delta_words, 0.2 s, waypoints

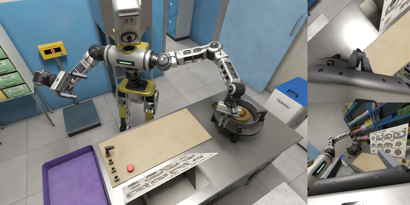R -366 544 647, 97 10 -20, -22 28 -93, 110. L 366 743 567, -14 95 -27, -90 0 44, 14. Base. Camera 946, 0 71 70, 100 1 0

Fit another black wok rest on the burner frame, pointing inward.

R right 0 L right 50 up 5 away 15 ccw 3 close 14 B500500500
